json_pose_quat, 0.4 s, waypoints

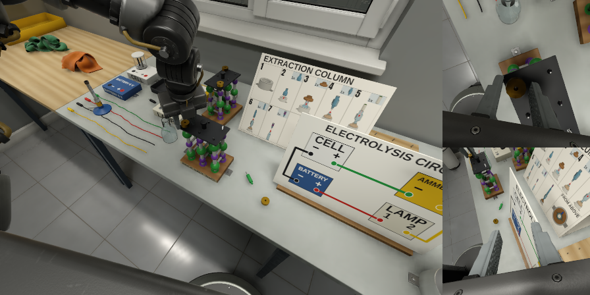R 417 -328 369, 39 67 -64, 86 -50 0, 41. L 521 215 192, 18 14 -97, 61 -80 -1, 35. Base. Head 13 50. Camera 125 17 593, 62 14 -77, 22 -98 0
{"right": {"position": [0.417, -0.328, 0.369], "rotation": [0.212, -0.785, -0.452, -0.368], "gripper": 0.041}, "left": {"position": [0.521, 0.215, 0.192], "rotation": [0.040, -0.941, -0.317, -0.109], "gripper": 0.035}, "base": [0.000, 0.000, 0.000], "head": [0.221, 0.877]}

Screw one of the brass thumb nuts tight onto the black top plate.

{"right": {"position": [0.417, -0.327, 0.369], "rotation": [0.211, -0.788, -0.449, -0.365]}, "left": {"position": [0.521, 0.215, 0.191], "rotation": [0.004, -0.917, -0.400, 0.001]}, "base": [0.000, 0.000, 0.001]}
